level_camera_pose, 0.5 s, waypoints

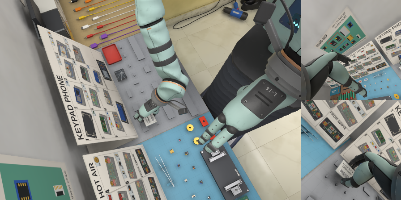R -18 749 206, 0 100 0, -91 0 -41, 38, tips 12 14 104, 18 65 105, 4 65 105. L 119 336 83, 0 100 0, 71 0 70, 81, tips 13 10 103, 18 -89 104, 3 -90 105. Base. Camera 799, -1 94 34, 100 1 0
R496687301500600500409500459038t500500500i500500500m500500500 L530584271500600500571500570081t500500500i500500500m500500500 B500500500

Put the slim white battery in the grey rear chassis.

R516687340500600500409500458024t500511498i500492499m500495499
